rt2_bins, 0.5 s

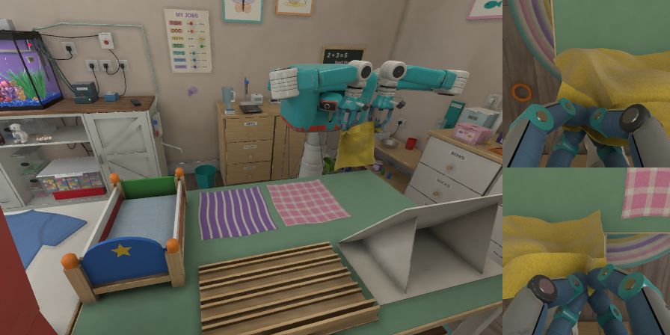R 337 -90 235, 1 0 -100, -71 -70 -1, 3, tips 0 -6 124, 10 0 123, 0 10 123, -6 0 123. L 337 61 234, 2 0 -100, 70 -71 1, 0, tips 0 6 121, 8 0 121, 0 -7 124, -9 0 122. Base. Camera 1100 -691 546, -84 23 -50, 25 97 3

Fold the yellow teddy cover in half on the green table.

0 84 129 110 128 128 128 255 128 128 128 128 128 128 128 128 128 128 128 128 85 128 108 128 128 128 255 128 128 128 128 128 128 128 128 128 128 128 128 128 128 128
